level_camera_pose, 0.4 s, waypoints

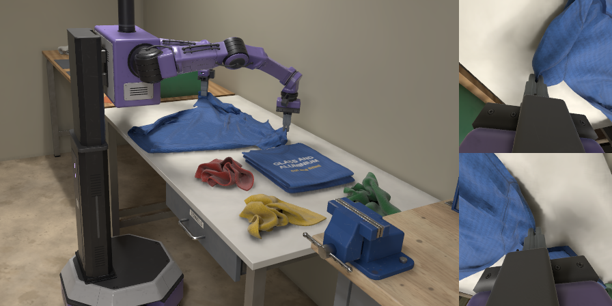R 266 682 2016, -1 100 0, 99 1 -12, 3. L -90 660 2422, 0 100 0, -19 0 -98, 4. Base. Camera 1546, 2 37 93, 100 -5 0
R566671754499600500599501488003 L477665856500600500481500402004 B500500500

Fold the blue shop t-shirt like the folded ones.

R570673757500600500600500498006 L474672868500600500470500405000 B501500500
